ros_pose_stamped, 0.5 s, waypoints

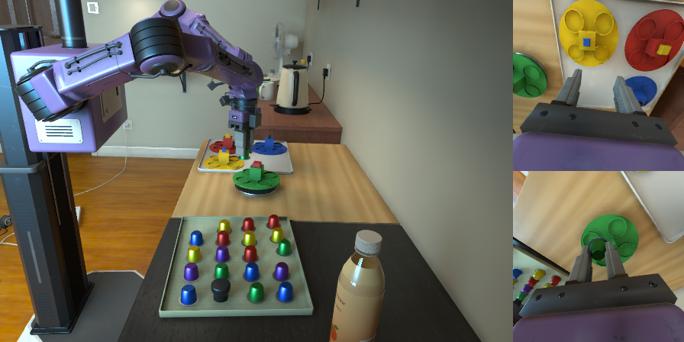R 511 -63 122, 0 -1 -100, 62 79 -1, 26. L 497 156 138, 0 0 -100, 18 98 0, 56. Base. Camera 457 -1099 490, 8 92 -38, 100 -7 3
right_pose: {position: {x: 0.5107, y: -0.0628, z: 0.1221}, orientation: {x: 0.327, y: 0.945, z: -0.004, w: 0.000}}
right_gripper: {position: 0.0262}
left_pose: {position: {x: 0.4971, y: 0.1560, z: 0.1380}, orientation: {x: 0.088, y: 0.996, z: -0.002, w: 0.003}}
left_gripper: {position: 0.0556}
base: {forward: 0.0000, left: 0.0000, turn_left: 0.000}

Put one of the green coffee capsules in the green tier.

right_pose: {position: {x: 0.5306, y: -0.0233, z: 0.1024}, orientation: {x: 0.323, y: 0.947, z: 0.001, w: -0.001}}
right_gripper: {position: 0.0243}
left_pose: {position: {x: 0.4659, y: 0.2827, z: 0.0951}, orientation: {x: 0.042, y: 0.999, z: 0.000, w: -0.002}}
